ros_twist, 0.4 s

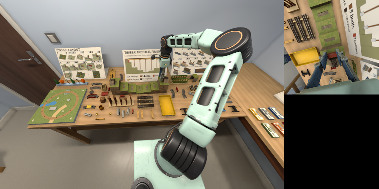R 593 -65 160, -1 -1 -100, 100 0 -1, 35. Base. Camera -5 130 698, 61 -4 -79, -6 -100 0

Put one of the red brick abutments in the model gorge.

twist: {linear: {x: 0.000, y: -0.005, z: -0.008}, angular: {x: 0.00, y: 0.00, z: 0.00}}
gripper: {position: 0.030}
cmd_vel: {linear: {x: 0.000, y: 0.000}, angular: {z: 0.000}}
